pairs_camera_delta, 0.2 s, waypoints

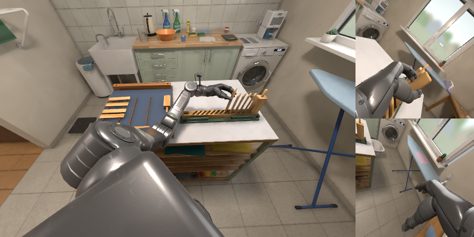R 532 283 32, 1 66 75, 74 -51 43, 96, tips 15 -12 123, 21 106 124, 4 106 125, -13 107 122, -28 104 102. L 283 -119 630, 74 57 -35, -67 58 -47, 26, tips 16 -26 124, 24 -67 125, 6 -67 125, -10 -42 56, -22 -42 51. Base. Head 48 48. Camera 1412, -2 -66 -75

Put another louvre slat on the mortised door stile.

R: position x=+0 y=+0 z=+0 thumb thumb_x=+0 thumb_y=+0 thumb_z=+0 | L: position x=+3 y=+4 z=+1 rotation rx=+0.5 ry=-0.4 rz=-0.4 grip=-15 thumb thumb_x=+2 thumb_y=-22 thumb_z=-7 index index_x=-1 index_y=+10 index_z=-3 middle middle_x=-1 middle_y=+12 middle_z=-4 ring ring_x=+0 ring_y=+0 ring_z=+0 little little_x=+0 little_y=+0 little_z=+0 | head pan=-0.1 tilt=+0.0
